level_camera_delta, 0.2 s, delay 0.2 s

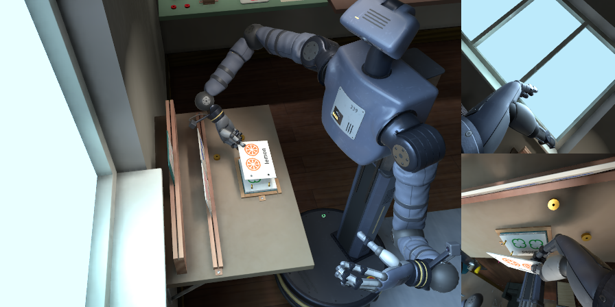R 22 1202 1088, 78 12 -61, -2 99 16, 0, tips 15 39 125, 24 51 126, 7 54 125, -10 42 56, -22 41 51. L 262 869 463, -81 -13 58, 54 26 80, 96, tips 15 12 123, 21 -106 124, 4 -106 125, -13 -107 122, -28 -104 102. Camera 1313, -1 75 66, 100 2 0

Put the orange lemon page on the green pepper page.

R504509497501501497500t503516494i497491496m499495498r500501500l500500500 L501500500500500500500
